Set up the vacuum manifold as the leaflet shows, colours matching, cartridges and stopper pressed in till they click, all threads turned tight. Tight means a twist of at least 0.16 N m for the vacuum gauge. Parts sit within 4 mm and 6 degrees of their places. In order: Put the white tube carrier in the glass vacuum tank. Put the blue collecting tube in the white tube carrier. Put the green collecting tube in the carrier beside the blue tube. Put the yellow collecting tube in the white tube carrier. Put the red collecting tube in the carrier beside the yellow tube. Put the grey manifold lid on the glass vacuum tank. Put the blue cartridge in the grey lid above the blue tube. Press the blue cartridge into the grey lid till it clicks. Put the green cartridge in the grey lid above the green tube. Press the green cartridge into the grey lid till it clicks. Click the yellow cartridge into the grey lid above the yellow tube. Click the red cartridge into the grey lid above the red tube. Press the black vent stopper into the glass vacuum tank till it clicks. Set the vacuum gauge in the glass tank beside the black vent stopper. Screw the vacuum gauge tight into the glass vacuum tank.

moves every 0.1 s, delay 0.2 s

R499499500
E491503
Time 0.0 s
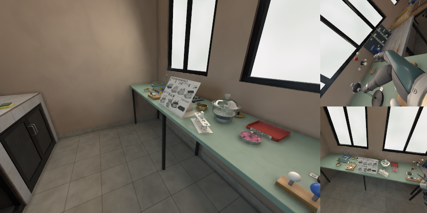C521 R632557292576501565565495424096t515488623i521606624m504606625r487607622l472604602e573626233 E551521

E469512
E436525
E401539
R498500500 E372550
E355557
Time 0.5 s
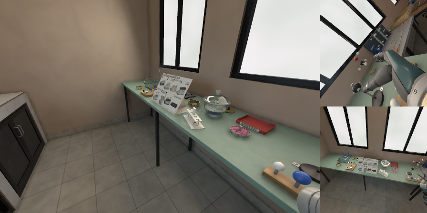C524 R623555310566501575575495434096t515488623i521606624m504606625r487607622l472604602e572625244 E543525

E350558
E359555
E381546
E414533
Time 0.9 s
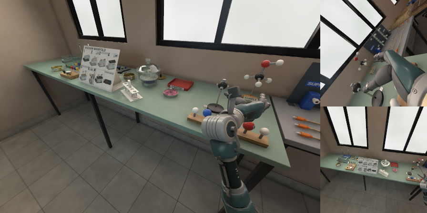C538 R559552367514501599599495486096t515488623i521606624m504606625r487607622l472604602e554621283 E509538

hold
hold
hold
hold
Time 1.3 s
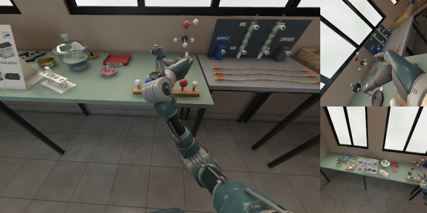C546 R509550381478501598597495522096t515488623i521606624m504606625r487607622l472604602e533619301 E489546

hold
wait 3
Ri501500500r500495501
Rm501500500r500472499l501485506
Ri502500500m502500500r501440477l505454502
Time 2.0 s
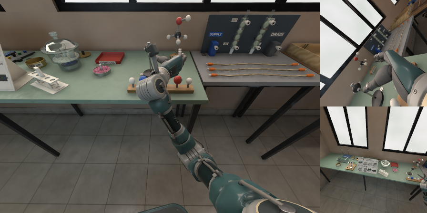C546 R507550381477501597597495523096t515488623i521606624m504606625r487606622l472604602e532619301 E488546

Rm502500500r502441452l507436478
Rr505465447l506452454
Rr502491467
Rl501499476
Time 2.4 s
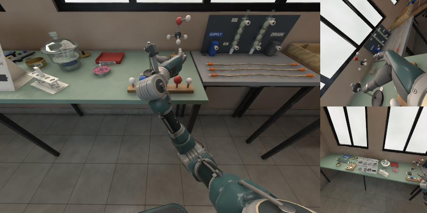C546 R507550381477501597597495523096t515488623i523606624m506606625r490540579l478540584e532619301 E488546

Rr500500497l501500495
R499498499l501500498
R499496499l500500499
R499493499r500500499l500501498e501493500
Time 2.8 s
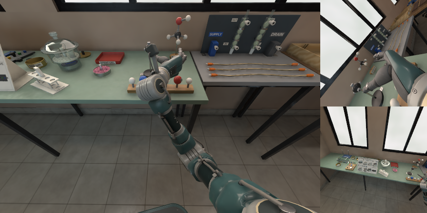C546 R506549381477501597597495523096t515488623i523606624m506606625r490540567l479538562e532619302 E488546

R500489499e502488499
R500484498e502484498
R499481498e500481499
R499477499e500478500
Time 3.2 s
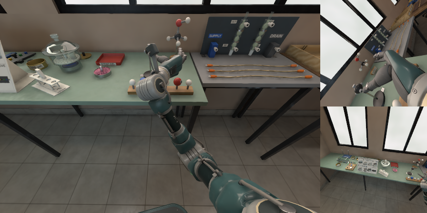C546 R507549381477501597597495523096t515488623i523606624m506606625r490540566l479539560e532619302 E488546

R499473499e499476502
R499471499e498475503
R499473499e498476502
R499476499e500477501
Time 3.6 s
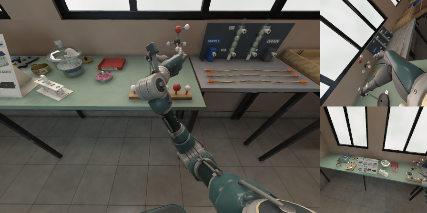C546 R506548381477501597597495523096t515488623i523606624m506606625r490540566l479539560e531618302 E488546

R500478499e501478500
R500477498e501478500
R499477498e500478500
R499478499e500478500
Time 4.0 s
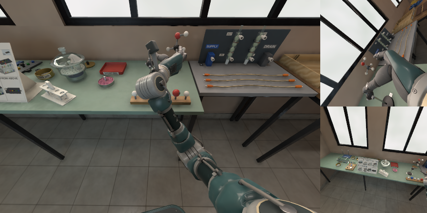C546 R507548381477501597597495523096t515488623i523606624m506606625r490540566l479539560e531618302 E488546

R499479499e501479499
R499478499e501478499
R499476498e500477500
R499477498e500478500
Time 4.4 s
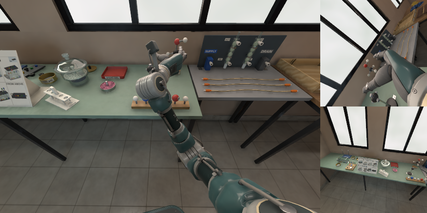C546 R507548381477501597597495523096t515488623i523606624m506606625r490540566l479539560e531618302 E488546

R499478499e501479500
R499477499e500478500
R499477499e501478500
R499477498e500478500
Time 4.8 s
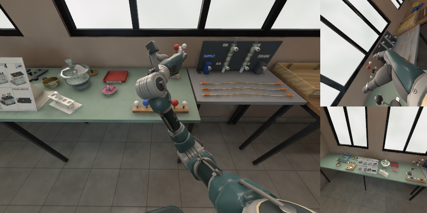C546 R506548381477501597597495523096t515488623i523606624m506606625r490540566l479539560e531618302 E488546

R499478498e501479500
R500479499e501479499
R500478499e501478499
R499476499e500477500
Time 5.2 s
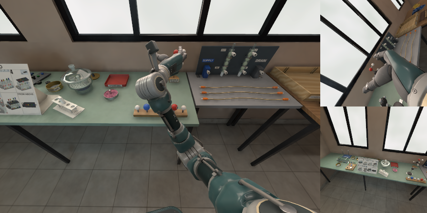C546 R507548381477501597597495523096t515488623i523606624m506606625r490540566l479539560e531618302 E488546

R499476498e500477501
R499477498e500478501
R499479498e501479500
R499478499e500479500
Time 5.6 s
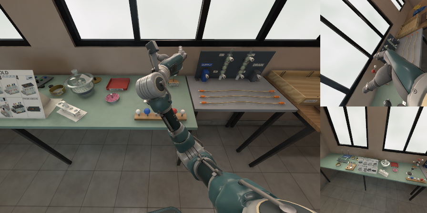C546 R507548381477501597597495523096t515488623i523606624m506606625r490540566l479539560e531618302 E488546

R499478499e500479500
R499478499e500479500
R499479498e501479499
R499479498e501479499
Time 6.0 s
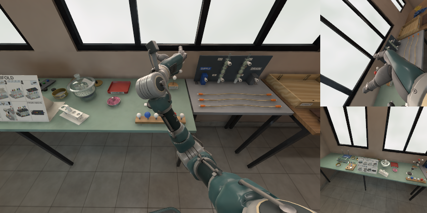C546 R507548381477501597597495523096t515488623i523606624m506606625r490540566l479539560e531618302 E488546

R499480498e502480499
R499483499e503481497
R499488499e503486497
R499492498e502492499
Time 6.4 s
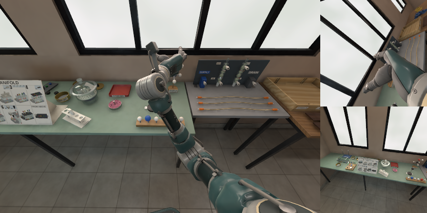C546 R507549381477501597597495523096t515488623i523606624m506606625r490540566l479539560e532619302 E488546

hold
hold
hold
hold
